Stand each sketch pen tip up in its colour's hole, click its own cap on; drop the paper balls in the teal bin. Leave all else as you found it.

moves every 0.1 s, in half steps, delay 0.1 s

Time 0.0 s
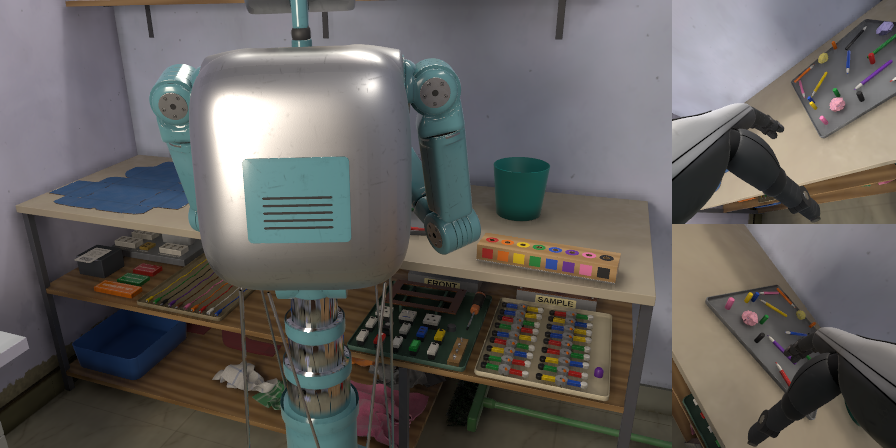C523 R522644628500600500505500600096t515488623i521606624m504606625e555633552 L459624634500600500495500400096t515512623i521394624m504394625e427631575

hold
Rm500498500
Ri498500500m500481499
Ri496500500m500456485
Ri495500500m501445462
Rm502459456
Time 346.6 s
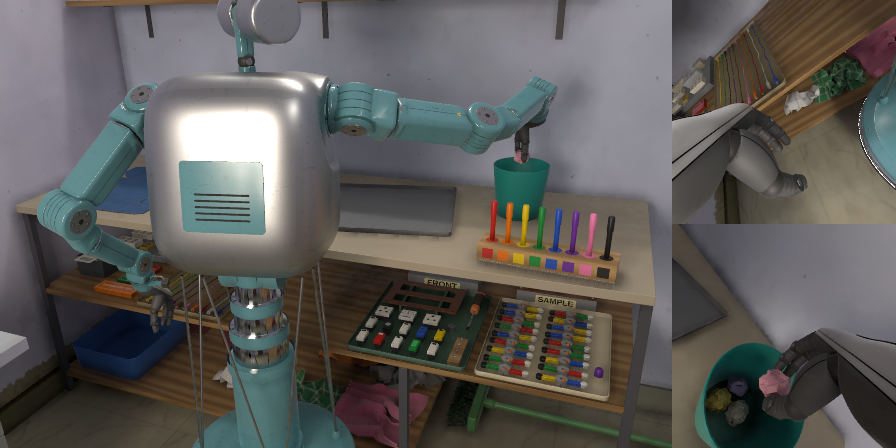C523 R627635682499600500514500599036t515519624i524569625m506569626e578595607 L370728623495597475481474405046t515484624i521423625m504423625e349623565

Rt500498500i500503500m500502500
R500504500t500495500i500507500m500507500
Rt500490500i500512500m500513499
Rt500489500i500514500m500515499
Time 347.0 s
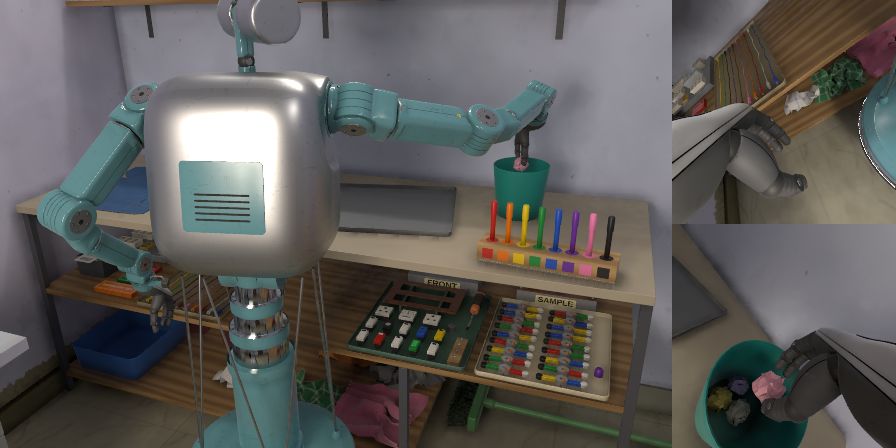C523 R627636682500600500514500599045t515515624i524574625m506574626e578596607 L370728623495597475481474405046t515484624i521423625m504423625e349623565

Rt500493500
Rm500505500
hold
hold
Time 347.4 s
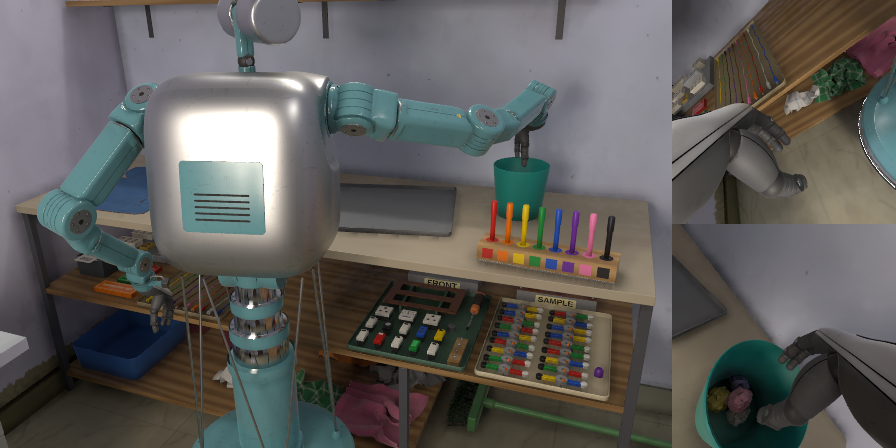C523 R627636682500600500514500599066t515506624i524586625m506587625e578596607 L370728623495597475481474405046t515484624i521423625m504423625e349623565

hold
hold
R498480499t501496500i500505500m500504500
R495456497t501490500i500511500m500510500
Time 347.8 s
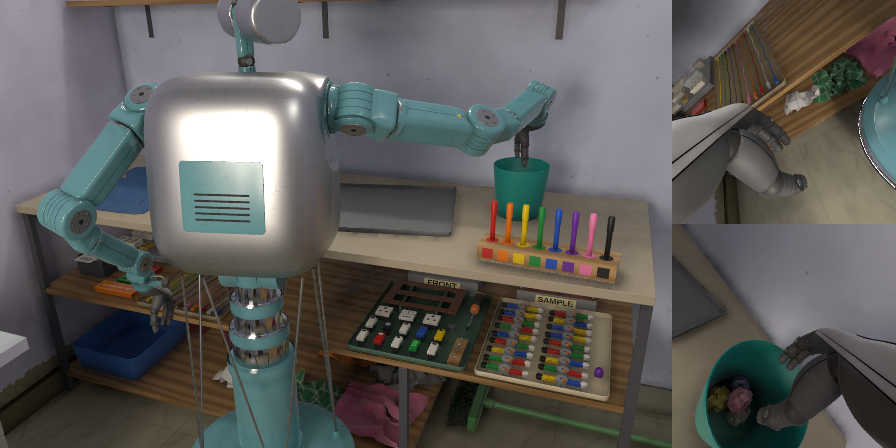C523 R627636682500600500514500599066t515506624i524586625m506587625e578596607 L370728623495597475481474405046t515484624i521423625m504423625e349623565

R487436490t500487500i499511501m500513500
R480426483i500508501e514472469
R472422476i500505500e516468461
R467422473
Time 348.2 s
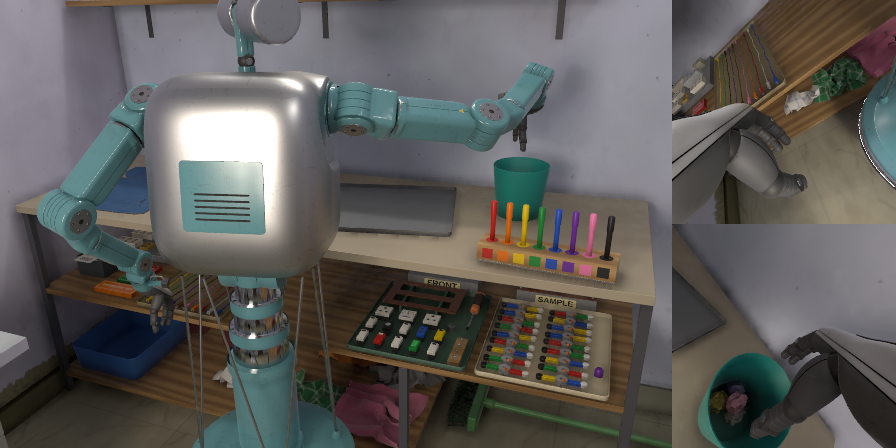C523 R624622680500600500514500599092t515493624i524599626m506600625e580592602 L370728623495597475481474405046t515484624i521423625m504423625e349623565

R469430474
R472436476
R476446481
R481458484
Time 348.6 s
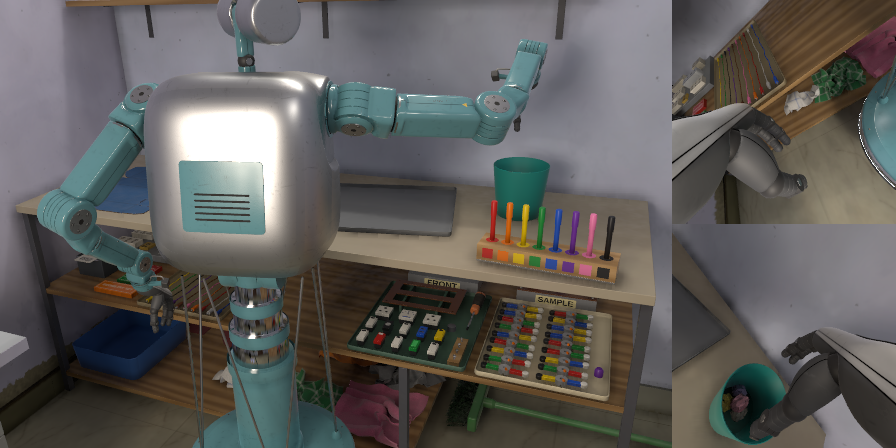C523 R617607674500600500514500599094t515492624i524601625m506601625e582586594 L370728623495597475481474405046t515484624i521423625m504423625e349623565

R491478492
hold
hold
hold
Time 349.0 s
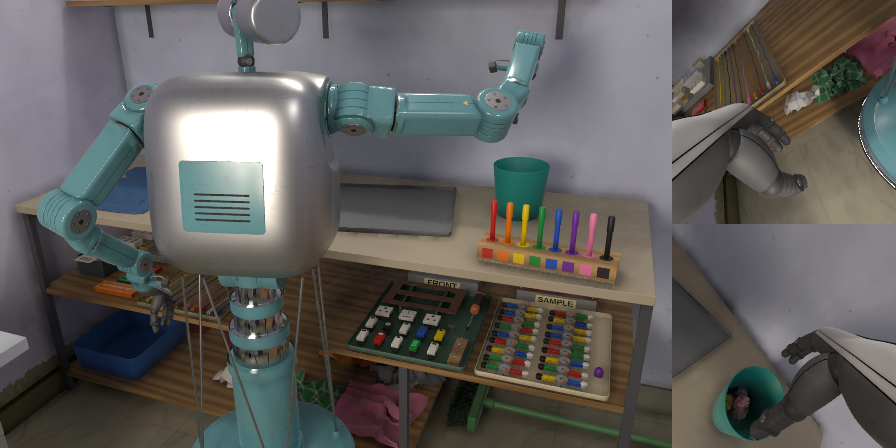C523 R615603673500600500514500599094t515492624i524601625m506601625e582584593 L370728623495597475481474405046t515484624i521423625m504423625e349623565

R498500499
hold
R500500500
hold
hold
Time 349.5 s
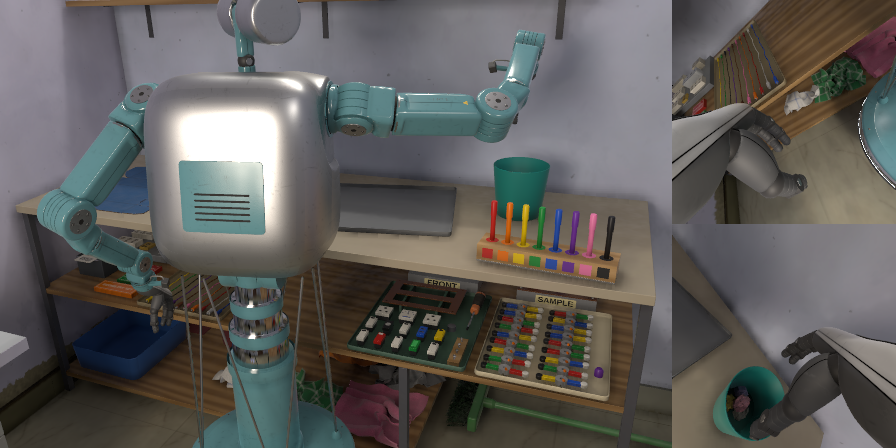C523 R615603673500600500514500599094t515492624i524601625m506601625e582584592 L370728623495597475481474405046t515484624i521423625m504423625e349623565

hold
hold
hold
hold
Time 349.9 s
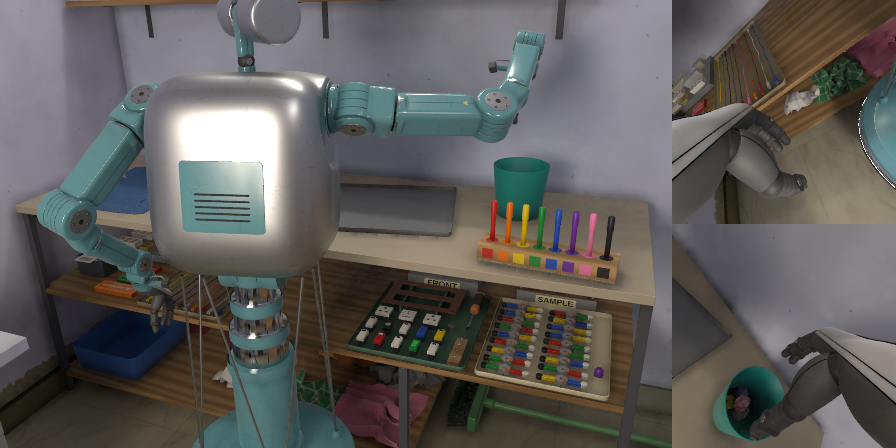C523 R615603673500600500514500599094t515492624i524601625m506601625e582584592 L370728623495597475481474405046t515484624i521423625m504423625e349623565

hold
hold
hold
hold
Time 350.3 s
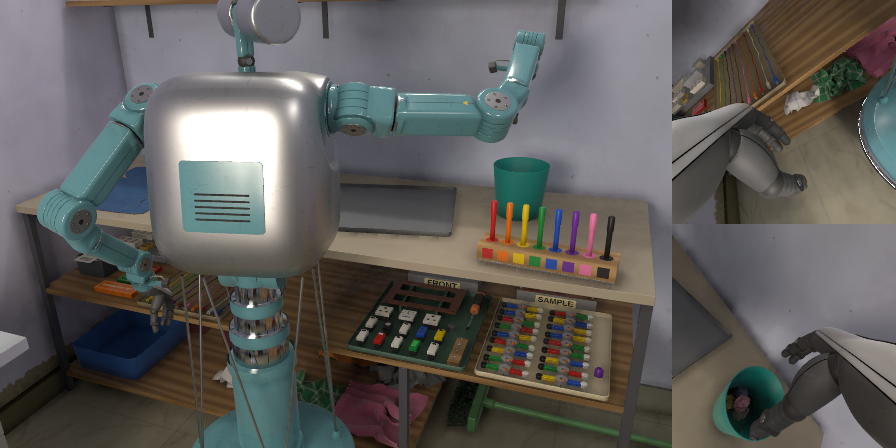C523 R615603673500600500514500599094t515492624i524601625m506601625e582584592 L370728623495597475481474405046t515484624i521423625m504423625e349623565

done
